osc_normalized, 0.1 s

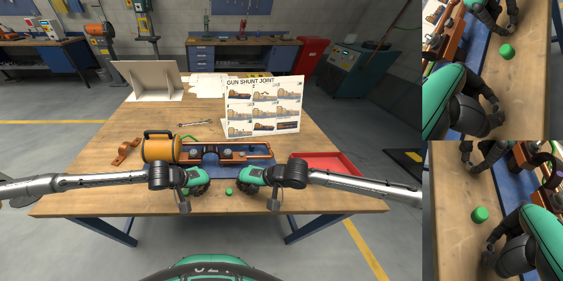R 351 -127 8, 0 0 -100, 58 82 0, 4, tips 15 34 124, 16 60 125, 7 45 63, -10 43 56, -22 41 51. L 345 38 9, -1 -1 -100, -58 82 -1, 5, tips 16 -33 124, 16 -59 125, 7 -45 62, -10 -43 56, -22 -42 50. Base. Head 0 42. Camera 102 0 521, 71 0 -70, 0 -100 0

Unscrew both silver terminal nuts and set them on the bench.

[-0.001, -0.002, -0.005, 0.000, 0.000, 0.000, 1.00, 0.000, 0.000, 0.000, 0.000, 0.000, 0.000, 0.000, 0.000, 0.000, 0.000, 0.000, 0.000, 0.000, 0.000, 0.000, 0.002, 0.002, -0.003, 0.005, 0.011, -0.005, 1.00, 0.000, 0.000, 0.000, 0.000, 0.000, 0.000, 0.000, 0.000, 0.000, 0.000, 0.000, 0.000, 0.000, 0.000, 0.000, 0.000, 0.000, 0.000, 0.000, 0.000]
